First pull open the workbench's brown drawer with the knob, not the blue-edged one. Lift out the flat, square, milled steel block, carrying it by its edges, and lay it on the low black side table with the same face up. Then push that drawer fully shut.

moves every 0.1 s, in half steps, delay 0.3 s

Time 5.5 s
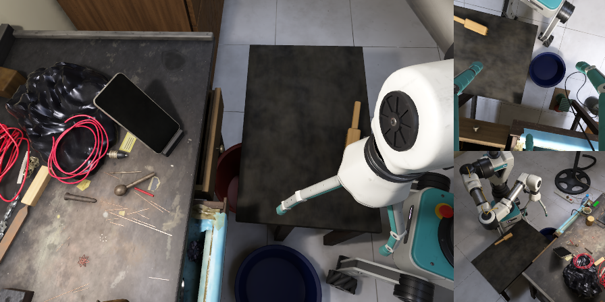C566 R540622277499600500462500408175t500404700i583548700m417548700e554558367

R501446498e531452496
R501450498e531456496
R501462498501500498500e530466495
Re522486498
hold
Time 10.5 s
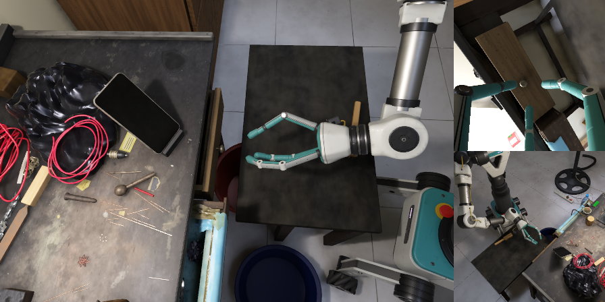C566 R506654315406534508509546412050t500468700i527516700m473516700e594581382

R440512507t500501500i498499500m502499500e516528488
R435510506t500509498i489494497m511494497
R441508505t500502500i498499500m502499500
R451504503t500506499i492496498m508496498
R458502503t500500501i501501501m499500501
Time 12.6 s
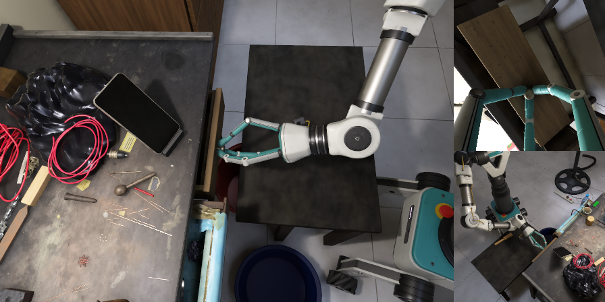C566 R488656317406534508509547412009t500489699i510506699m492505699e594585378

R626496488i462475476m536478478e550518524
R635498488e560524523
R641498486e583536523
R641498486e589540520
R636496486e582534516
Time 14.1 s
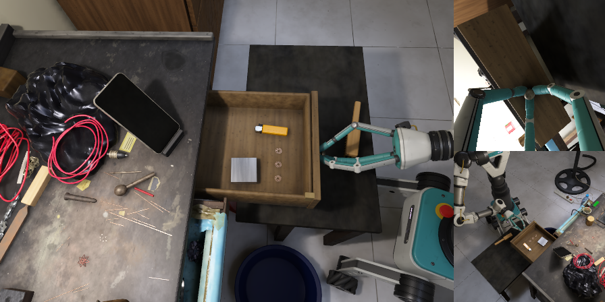C566 R544656312406534508509547412008t500490698i510506699m492505699e625597387

hold
Rt500522491i470479483m528483485
R508496498t500507498i489493496m510494496
Rt500499500i501500500m499500500
Rt500499500i501501500m499501500
R506498497t500499499i501501499m499501499
R508498498t500499499i501501499m499501499
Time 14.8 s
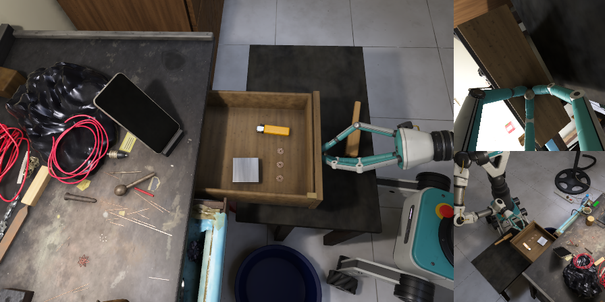C566 R545656312406534508509547412010t500489699i510507700m491506699e626597387

R518498496501500498500t500495500i505502500m495503500
R530496495500500496500t500487500i510505500m488506500
R531486496499500488500t500485501m488506500
R526476498500502479500t500492501i506503500m493503500
R515464497499502468500t500500501
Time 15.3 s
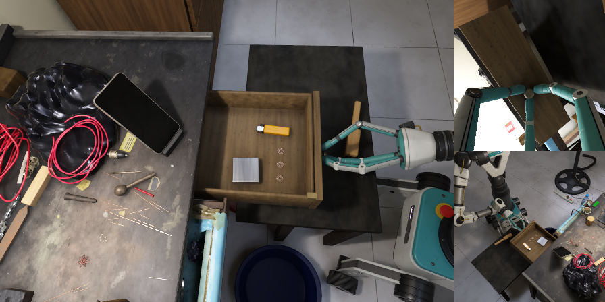C566 R546656312406534508509547412019t500484698i513509699m487508699e626598387

R508458498497500458500e489466528
R503454499496500452500e481460528
R501454498497500451500e471460525
R497452496494502452500e464462517
R496450495494502452500t500497500i503501500m498501500
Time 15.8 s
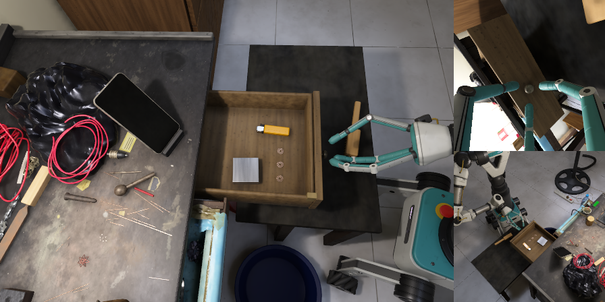C566 R551653311413549509516544412041t500473700i523513699m477513699e628595390

R493448496492506451500t500492500i508504500m493504500
R490448497492506451500t500491500i508505500m492505500
R486448497491510452500
R480448499490512454500t500499500i501501500m499501500e440464498
R468450501489514453500t500495500i505502500m496503500e438462494
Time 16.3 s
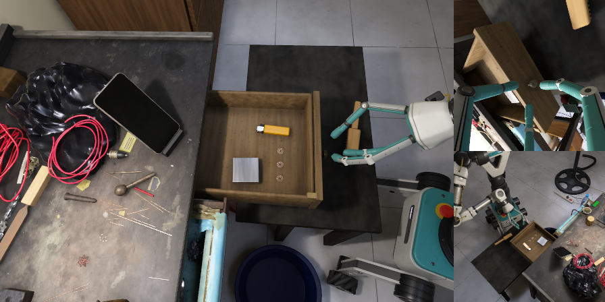C566 R551645312437577507528531409051t500468700i528516699m473516699e618586394

R452452502489514453500t500489500i509505500m491505500
R424460507490514454500t500484500i513508500m486508500
R397468511491514457500t500484500i514508500m486508500
R376478516492514460500t500490500
R365484516493514462500
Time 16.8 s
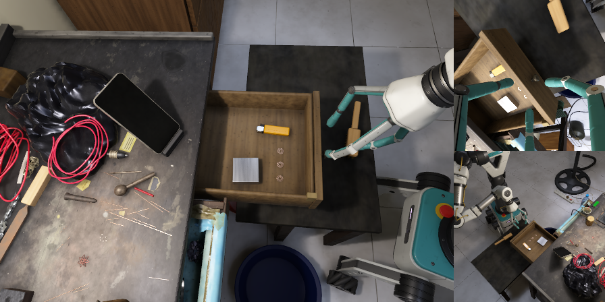C566 R546637312464593505527515405074t500456700i537521699m463522699e604579392

R366486517494512465500
R379488515495512470500
R403490512496510478500
R432494509497508485500
R459496505
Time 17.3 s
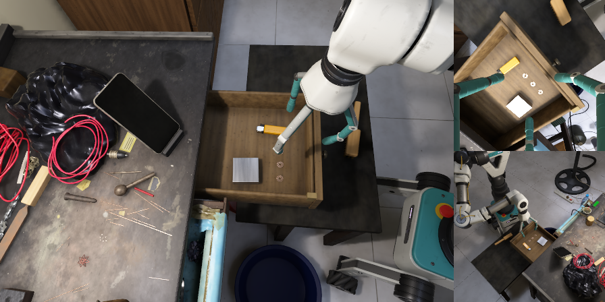C566 R523634316491600502521504402100t500444700i549528699m452528699e586570384

hold
R494496499
hold
hold
hold
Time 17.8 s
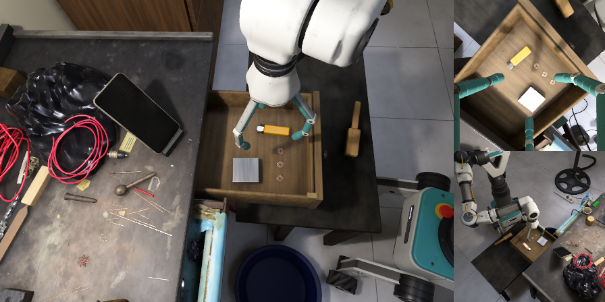C566 R512633318500600500517500401100t500444700i549528699m452528699e581567379

R494504490500504500500t500502500i497499500m503498500
R483510480500508500500t500504500i495498500m504497500
R470520463500514500500t500504500m504497500
R456528452500520500500t500505500i497498500m503498500
R450544444500524500500i495497500m506497500
R450558444500524500500t500512498i484490498m516491498
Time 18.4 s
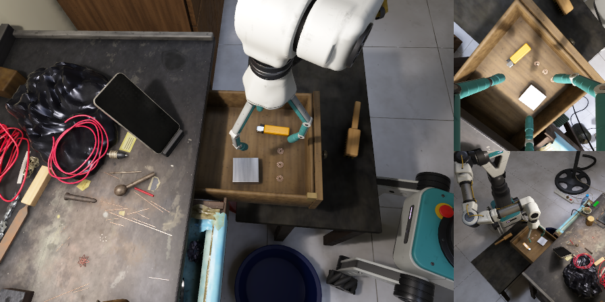C566 R510634316500600500513500401092t500447700i545526699m455526699e579568376

R463570458502520501500t500503500i496498500m504498500
R477572474t500498500i505502500m495503500
R491562486
R498548495
R499528497499500502500
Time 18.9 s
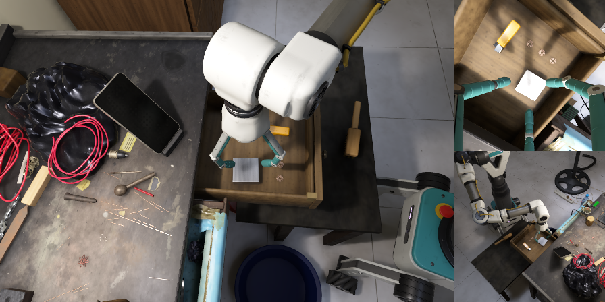C566 R502644307501600500500500400072t500455699i535521699m465520699e573572365

hold
hold
hold
hold
hold
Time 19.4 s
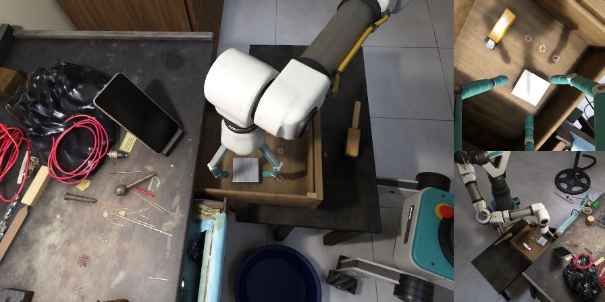C566 R501652306500600500498500400085t500451699i543524699m458524699e574576362

R502510496
R502522496
R502532496
R499536497t500503500i497499500m503499500
R499534497t500508500i492496500m507496500
R501530498t500512500i489494500m510494500
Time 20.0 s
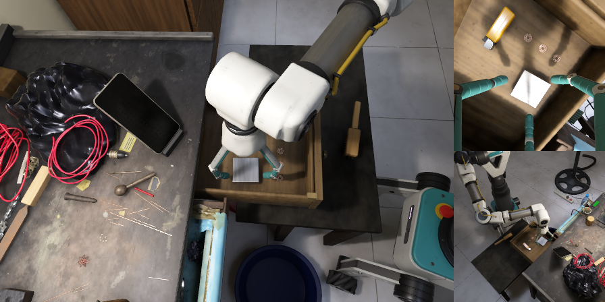C566 R501655306500600500498500400085t500451699i543524699m458524699e574577362

R501520498t500512500i490494500m510494500
Rt500501500i499500500m501499500
Rt500504499i491496499m509496499
Rt500513496i479489495m521489495
Rt500524493i467482490m534482490
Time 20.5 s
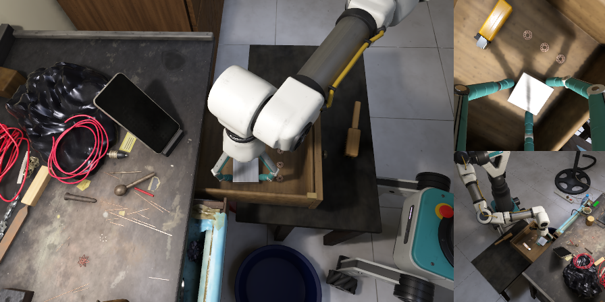C566 R501661306500600500498500400064t500464699i534519699m465519699e575579360

Rt500522494i466482489m535482489
Rt500520495i466483490
Rm534483490
Ri466484490
Rm534484490
hold
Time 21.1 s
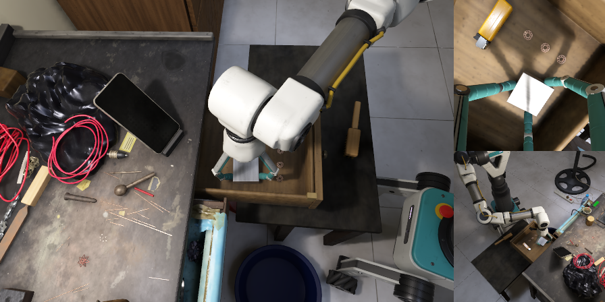C566 R501661306500600500498500400058t500468697i533516699m466517698e575579360

hold
R502482496e495488504
R502464496
R501436498i465485489m535484489
R503408499
R513384498
R530376495
R565398489
R599430485500500500500
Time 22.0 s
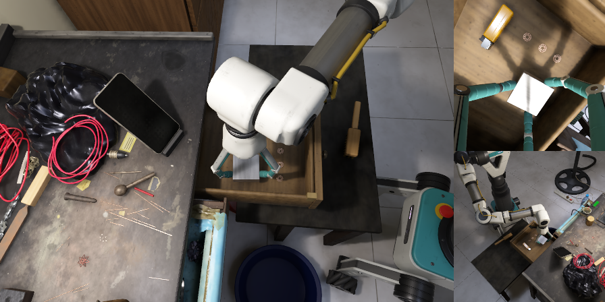C566 R501652306500600500498500400058t500469697i533517699m466517699e574574363

R625464482m536485489e543514552
R636482479e548522550
R640490479e549524544
R641494477e546522540
R641496477e536500544
